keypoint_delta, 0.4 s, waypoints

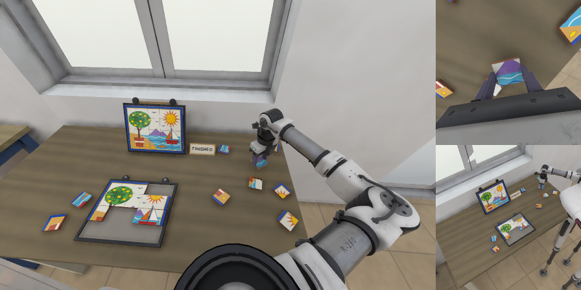R 186 572 474, 0 100 1, 84 -1 54, 54. Base. Camera 634, 0 71 70, 100 0 0

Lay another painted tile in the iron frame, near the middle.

R365493442502500514496500485
